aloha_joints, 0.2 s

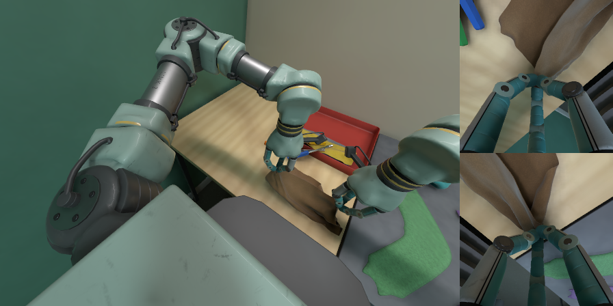R joints 103 30 -98 123 -110 95 -47, 391 -80 82, 0 7 -100, 34 -94 -7, 0, tips 0 -3 146, 9 2 150, -5 5 149. L joints 107 34 -103 124 -106 90 -51, 392 109 81, 0 -7 -100, -38 -92 7, 0, tips 0 7 147, 7 -1 148, -10 -4 148. Torso joints 252. Base. Camera 85 49 482, 49 41 -77, 64 -77 0
[1.870, 0.598, -1.798, 2.170, -1.858, 1.568, -0.892, 0.00, 0.000, 0.007, 0.147, 0.007, -0.001, 0.148, -0.010, -0.004, 0.148, 1.801, 0.527, -1.703, 2.144, -1.916, 1.651, -0.818, 0.00, 0.000, -0.003, 0.146, 0.009, 0.002, 0.150, -0.005, 0.005, 0.149, 0.252, 0.000, 0.000, 0.000]

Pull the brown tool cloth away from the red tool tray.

[1.900, 0.598, -1.778, 2.167, -1.824, 1.592, -0.906, 0.07, 0.000, -0.008, 0.139, -0.014, 0.009, 0.134, 0.013, 0.008, 0.134, 1.832, 0.533, -1.684, 2.147, -1.882, 1.673, -0.832, 0.11, 0.000, 0.011, 0.138, -0.015, -0.009, 0.133, 0.016, -0.009, 0.134, 0.252, 0.000, 0.000, 0.000]
